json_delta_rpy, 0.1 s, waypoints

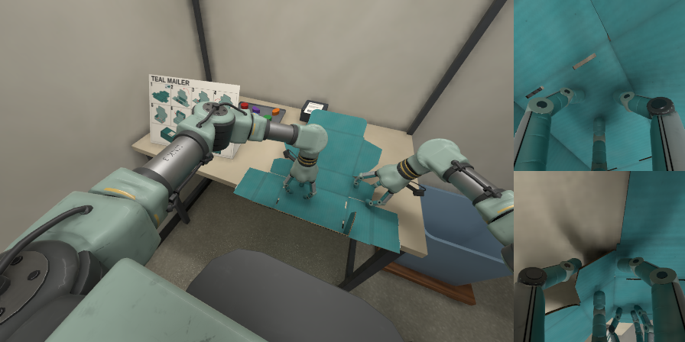R 647 -140 35, 8 37 -93, -85 51 13, 55, tips 0 -36 147, 31 18 147, -31 18 147. L 567 79 18, 0 0 -100, 100 1 0, 44, tips 0 30 147, 26 -15 146, -26 -15 147. Base. Camera 95 32 593, 62 29 -73, 42 -91 0

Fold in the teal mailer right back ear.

{"right": {"position": {"x": -23.7, "y": 16.2, "z": 22.3}, "rotation": {"roll": -5.8, "pitch": 3.9, "yaw": -3.2}, "index": {"index_x": 0.2, "index_y": 0.5, "index_z": -0.1}, "middle": {"middle_x": -0.4, "middle_y": -0.3, "middle_z": 0.2}}, "left": {"position": {"x": -3.9, "y": 2.3, "z": -20.1}, "rotation": {"roll": -0.1, "pitch": 0.2, "yaw": 0.1}, "grip": 0.48, "thumb": {"thumb_x": 0.0, "thumb_y": 0.4, "thumb_z": -0.1}, "index": {"index_x": 17.1, "index_y": -10.2, "index_z": 4.5}, "middle": {"middle_x": -16.1, "middle_y": -1.1, "middle_z": 3.9}}, "base": {"forward": -0.4, "left": 0.0, "turn_left": 0.0}}
